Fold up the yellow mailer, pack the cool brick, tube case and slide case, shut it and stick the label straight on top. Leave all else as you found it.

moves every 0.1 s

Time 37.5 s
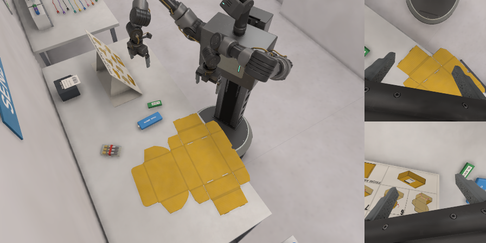C557 R439773529500600500582500442110e449680587 L532767478500600500582500442110e575683433

hold
R500498500 L500498500
R500494500e500495500 L500495500e500495500
R500489500e500489500 L500489500e500489500
R500484500e499483500 L501484500e500483499
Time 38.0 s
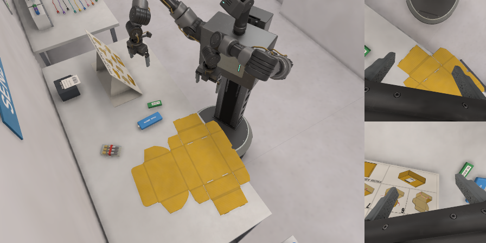C557 R439770529500600500582500442110e449678587 L532765478500600500582500442110e575681433

R501480500e500480500 L501479500e500479500
R501475500e501477501 L501475500e501477500
R500472500e503475501 L500472500e502475501
R500474500e502476500 L500475500e501476501
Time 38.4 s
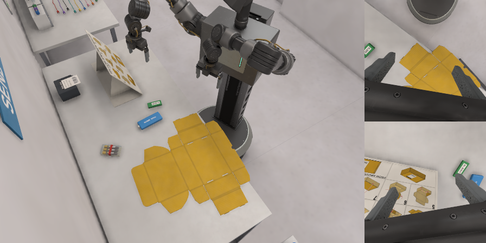C557 R439760529500600500582500442110e449669588 L532755478500600500582500442110e576672433

R500477500e500478500 L500478500e500477500
R500479500e499479500 L500479500e500479500
R500479500e500479500 L500478500e500479500
R501479500e500478500 L500479500e500479500
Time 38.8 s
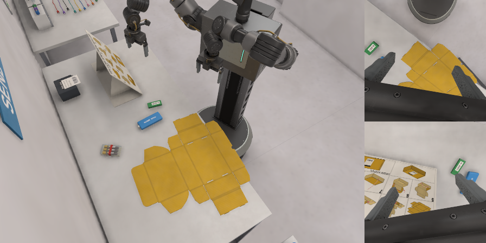C557 R439752529500600500582500442110e449660588 L532747478500600500582500442110e576662434

R501478500e500478500 L500479500e500478500
R501477500e500478500 L501478500e500478500
R500478500e500478500 L500478500e500478500
R500479500e500478500 L500478500e500478500
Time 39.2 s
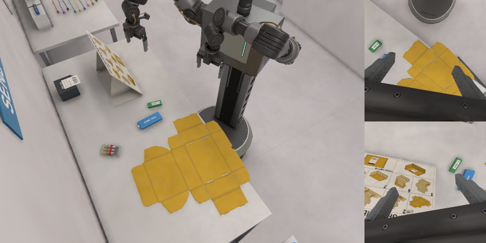C557 R439742529500600500582500442110e450650588 L532737478500600500582500442110e576653434

R500478500e500478500 L500478500e500478500
R500478500e500478500 L500477500e500478500
R500478500e500479500 L501478500e500479500
R500479500e500479500 L501479500e500479500
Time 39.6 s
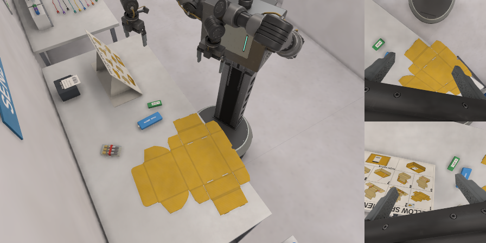C557 R439733529500600500582500442110e450641588 L532727478500600500582500442110e576644434

R500480500e499479500 L500481500e499480499
R501480500e499479500 L500480500e499479500
R500478500e500478500 L500478500e500478500
R500478500e500478500 L500477500e501478500
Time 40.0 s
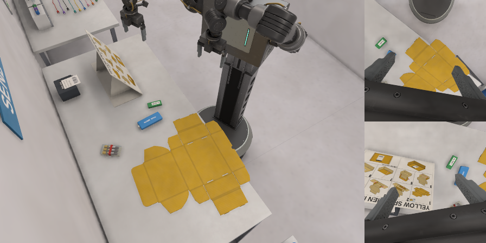C557 R439726529500600500582500442110e449633588 L532720478500600500582500442110e576635434

R500480500e499479499 L500481500e499480499
R501485500e497482499 L501486500e497483498
R501491500e497489499 L501492499e498489499
Re499496500 L500496499e499495500
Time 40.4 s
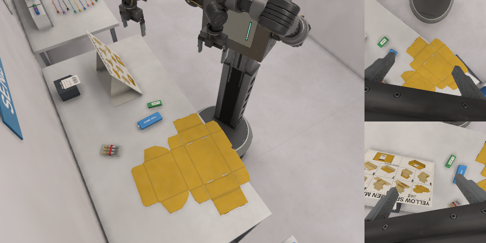C557 R439718529500600500582500442110e449625587 L532713478500600500582500442110e575629433

hold
hold
R500499500
hold
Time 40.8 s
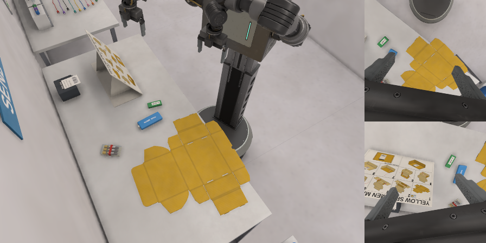C557 R439718529500600500582500442110e449625587 L532713477500600500582500442110e575628433

hold
B500500503
B500500511
B500500521
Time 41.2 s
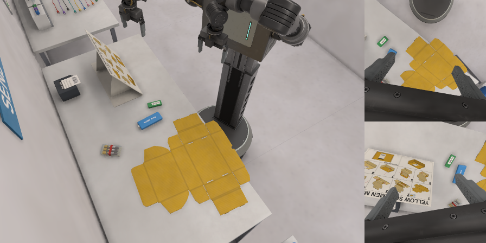C557 R439718527500600500582500443110e448626586 L533713477500600500582500443110e576628433

R501499498 B500500530
B500500539
B500500548
B500500555
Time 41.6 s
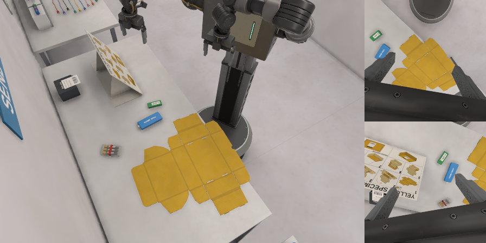C557 R441718511500600500588500453110e444625570 L541713472500600500588500453110e589628434

B500500561
L501500500 B500500568
R501499499 B500500572
B500500576
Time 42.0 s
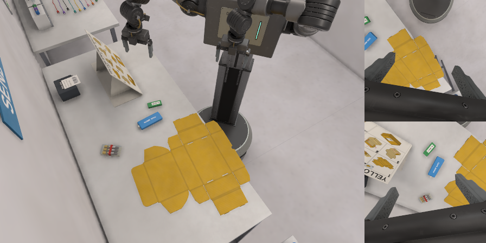C557 R450718484500600500596500472110e441625542 L555713466500600500596500472110e610628438

B500500579
B500500579
L501499501 B500500580
B500500580
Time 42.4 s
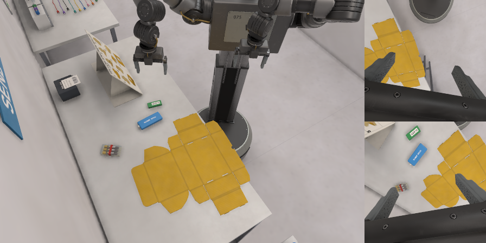C557 R466718457500600500600500493110e445625508 L572713462500600500600500493110e635628448

R501500501 B500500576
B500500573
B500500567
B500500562
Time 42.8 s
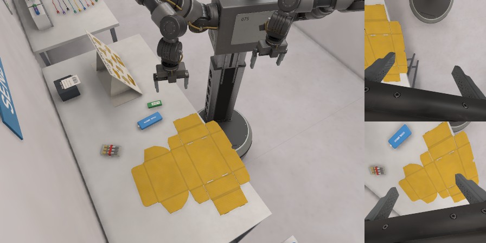C557 R491718432500600500598500519110e456625479 L593713463500600500598500519110e654628463

B500500556
R499500501 B500500549
B500500541
L499500500 B500500531
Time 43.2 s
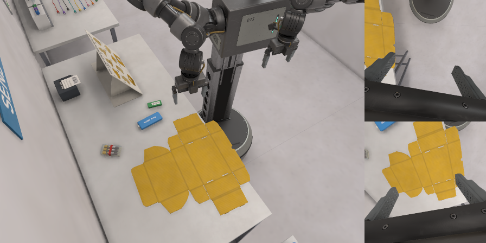C557 R507718420500600500595500532110e467625461 L604713466500600500595500532110e665628476

B500500522
R498500501 B500500512
R497500501
hold
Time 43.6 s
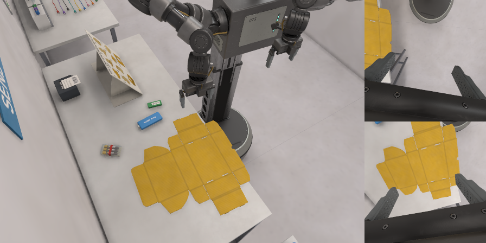C557 R514718417500600500593500538110e470625456 L608713468500600500593500538110e668628480

hold
hold
R501499500
hold
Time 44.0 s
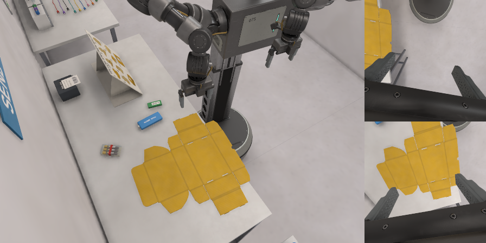C557 R514718417500600500593500538110e470625457 L607713468500600500593500538110e668628479

hold
hold
B501500500
B507500500
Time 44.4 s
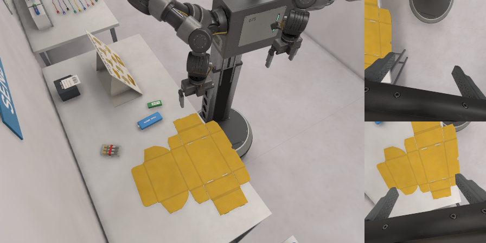C557 R514718417500600500593500537110e470625457 L607712468500600500593500538110e668628479

B515500500
B524500501
B533500501
B541500501
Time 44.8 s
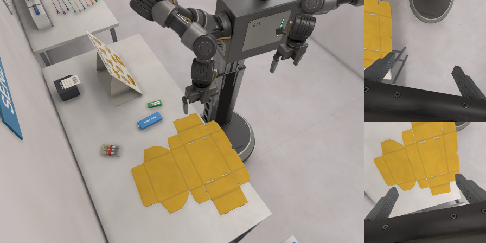C557 R518718406500600500593500538110e474625447 L612712457500600500593500538110e672628470

B548500501
B554500501
B560500501
B563500502
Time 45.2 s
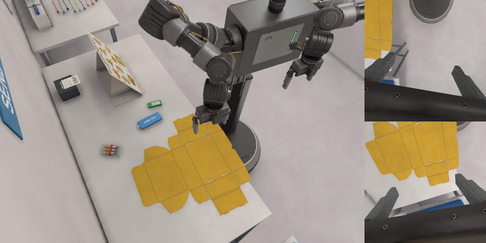C557 R528718383500600500593500538110e483625425 L622712434500600500593500538110e681628449

B566500502
B568500502
B569500502
B568500502
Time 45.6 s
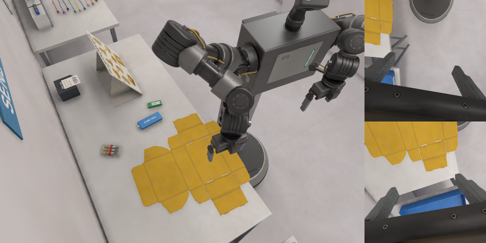C557 R540718354500600500592500538110e494625397 L634713406500600500592500538110e692628422

B566500502
B564500501
B558500501
B553500501
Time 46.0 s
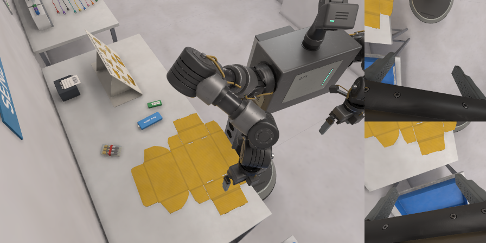C557 R551718328500600500592500539110e506625371 L645713380500600500592500539110e703628396

B547500501
B540500501
B532500501
B523500501
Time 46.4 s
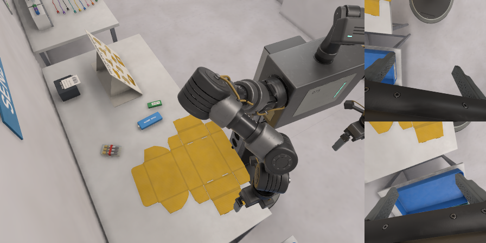C557 R558718313500600500592500539110e513625354 L651713365500600500592500539110e711628380

B514500500
B506500500
B501500496
B498500491
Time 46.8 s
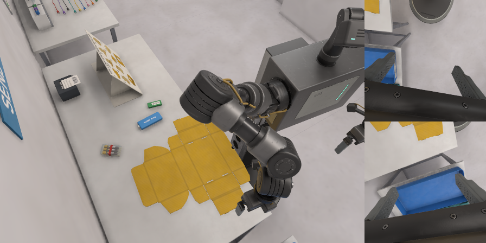C557 R558718312500600500592500538110e514625351 L652713364500600500592500539110e712628376

B497500483
B497500477
B496500470
R499500500 B495500465
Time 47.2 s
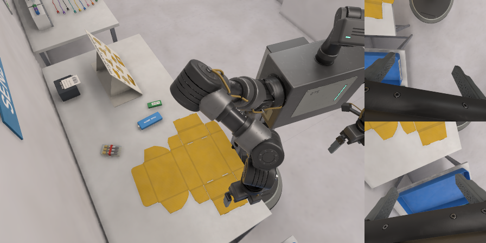C557 R550718317500600500594500533110e508625359 L647713363500600500594500533110e707628372

L499500501 B494500458
B494501453
R499500502 B493501447
R499500501 B492501443
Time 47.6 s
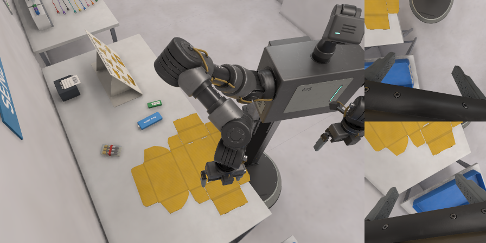C557 R530718334500600500599500517110e497625379 L633713363500600500599500517110e696628363

B491501438
B491501434
L500499501 B490501429
B490501427
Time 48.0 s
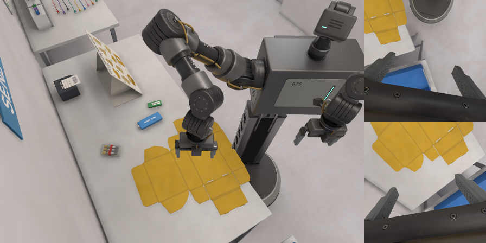C557 R512718355500600500600500499110e487626410 L618713366500600500600500499110e678628353

B490501425
R500500501 B489501422
L500500500 B489501419
L500500501 B489501419
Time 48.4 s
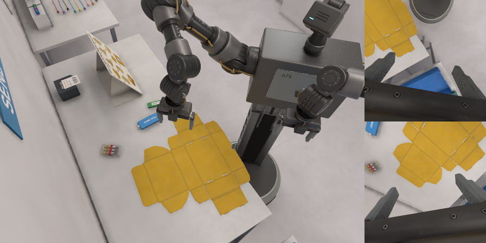C557 R492718394500600500596500472110e483626448 L597713375500600500596500472110e655628347

B489501418
B489501416
B489501416
B489501418
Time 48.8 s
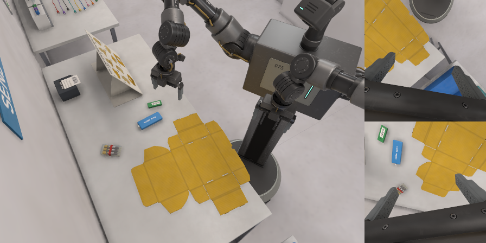C557 R484718428500600500587500451110e489626488 L583713386500600500587500451110e630628346

B489501420
B489501420
B489501423
B490501427
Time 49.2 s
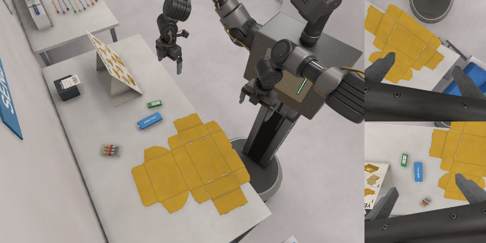C557 R486718471500600500571500429110e504626523 L569713404500600500571500429110e606628352

B491501429
B491501433
B491501437
R501499499 L501500499 B492501442
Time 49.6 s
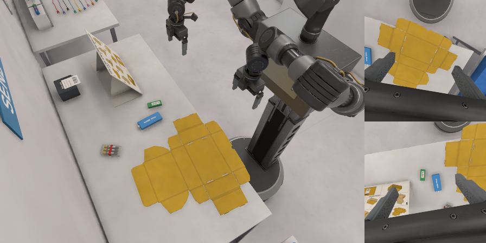C557 R493718499500600500556500417110e523626550 L563713418500600500557500418110e588628361

R501499499 B493501446
B494501452
B494501457
B495501463
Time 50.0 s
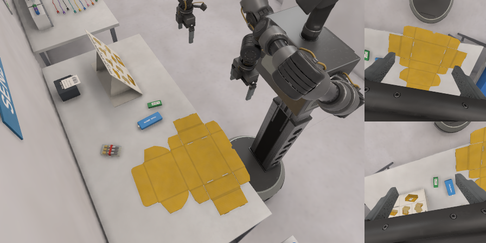C557 R505718523500600500542500409110e540626567 L560713431500600500542500409110e576628370

R500500498 B496501468
B497501475
B498501482
L500500498 B499501488
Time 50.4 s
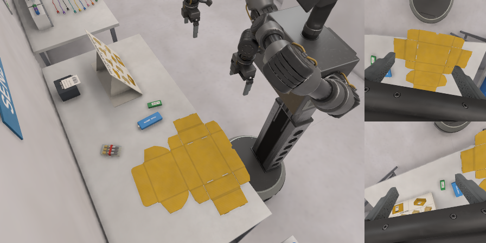C557 R510718531500600500536500407110e550626574 L559713436500600500536500407110e570628376

R499500498
hold
hold
hold
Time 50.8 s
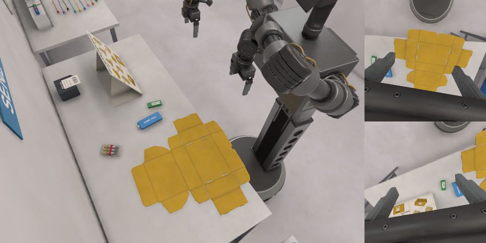C557 R510718532500600500535500406110e551625575 L559713437500600500535500406110e569628376

hold
B500500500
B501500493
B503500479
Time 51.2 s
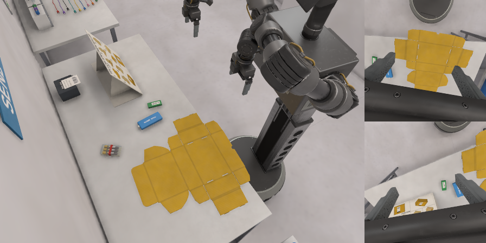C557 R511718533500600500534500406110e552625575 L558713437500600500534500406110e568628376

B506500461
R500501502 L499500502 B508500446
R500501504 B509499436
B510499432
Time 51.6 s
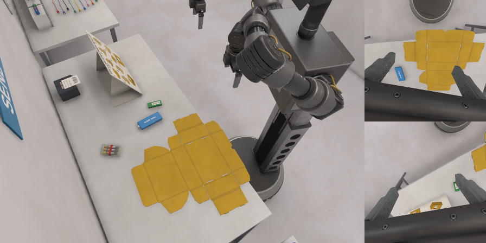C557 R521718552500600500518500402110e566626585 L551713449500600500518500402110e553628386

B510499434
B509499439
B507500451
B506500466
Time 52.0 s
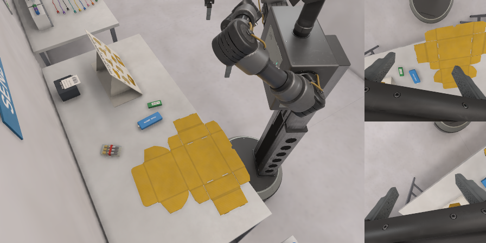C557 R534718568500600500502500400110e585626594 L547713462500600500502500400110e537628400

R500499498 B503500484
R498500497 L500500498 B498500504
B490500526
B482499545
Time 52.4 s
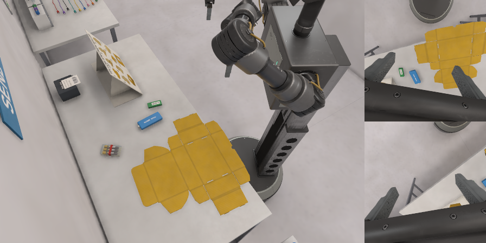C557 R533719568500600500502500400110e587626594 L548713462500600500502500400110e538628401

R503497497 L503499496 B476499559
B474498564
R502498498 B475498562
B479498552
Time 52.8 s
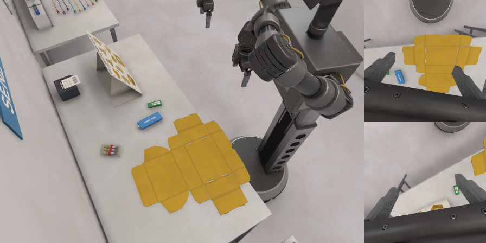C557 R528717548500600500521500402110e575625586 L563712447500600500522500402110e561628387

B485499535
R497502503 B493499515
R498502503 L497501503
hold
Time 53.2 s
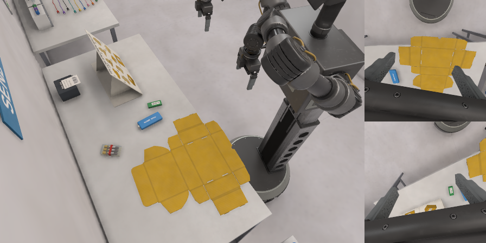C557 R526718544500600500526500403110e571625582 L565713445500600500526500403110e570628383

hold
hold
hold
hold
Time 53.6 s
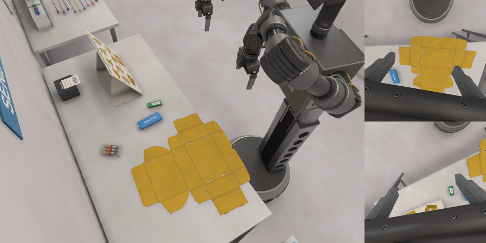C557 R527718544500600500526500403110e571625583 L565713445500600500526500403110e569629383

hold
hold
B500500500
L499500500500499500500
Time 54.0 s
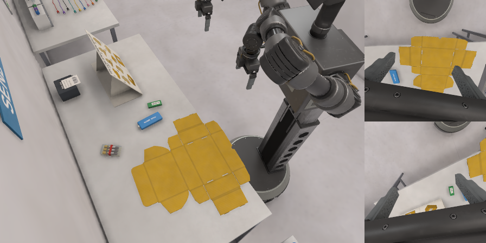C557 R526718544500600500526500403110e571625583 L565713445500600500526500403110e569629383

L498500500502496500500
L495501500503492500500
L492502500505488500500
L488503500506483500500
